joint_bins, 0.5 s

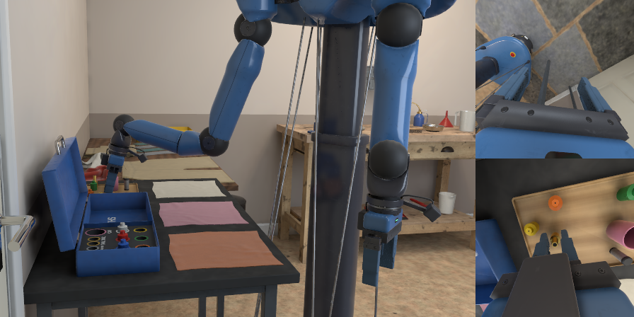R joints 73 13 89 7 -90 -30, 247 -669 44, 18 -17 -97, -68 -74 0, 26. L joints 17 3 108 0 -111 -106, 430 320 72, 0 0 -100, 100 0 0, 94. Torso joints 731. Base. Camera 1352 588 455, -82 -54 -18, -56 83 3

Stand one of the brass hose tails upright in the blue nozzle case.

128 128 127 128 129 128 42 128 128 128 128 128 128 255 128 128 128 128
